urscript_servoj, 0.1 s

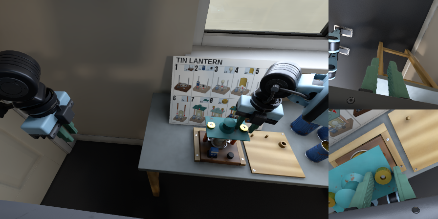R joints 110 47 -88 103 -97 87 70, 512 -238 148, 0 0 -100, -25 -97 0, 34. L joints 138 69 -112 130 92 -83 -26, 391 304 206, 0 1 -100, 100 7 0, 17. Torso joints 384. Base. Head 6 50. Camera 199 8 582, 64 7 -77, 11 -99 0
servoj([1.9193, 0.8193, -1.5424, 1.7931, -1.6955, 1.5133, 1.2257]) # right
rq_move(175) # right
servoj([2.4047, 1.1958, -1.9514, 2.2695, 1.6125, -1.4441, -0.4490]) # left
rq_move(216) # left
set_torso([0.384])
set_base([0.000, 0.000, 0.0000])
set_head([0.1072, 0.8712])

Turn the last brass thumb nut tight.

servoj([1.9201, 0.8238, -1.5443, 1.8027, -1.7002, 1.5029, 0.7079]) # right
